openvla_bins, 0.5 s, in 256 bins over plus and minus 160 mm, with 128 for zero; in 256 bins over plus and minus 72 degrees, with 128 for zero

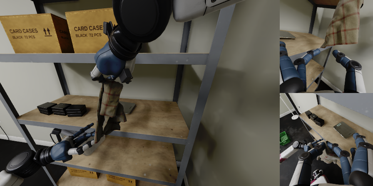R -112 -46 310, -52 31 80, 76 -25 60, 0, tips 0 -9 145, 23 78 145, 0 7 148, -23 78 145. L -210 205 422, 92 -26 31, 35 14 -93, 34, tips 0 26 145, 23 -103 129, 0 -25 147, -23 -103 129. Camera 1363, 0 -93 -38

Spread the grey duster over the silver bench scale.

129 126 127 130 135 133 0 128 128 128 128 128 128 128 128 128 128 128 128 128 128 128 128 128 128 69 128 128 128 128 128 128 128 128 128 128 128 128
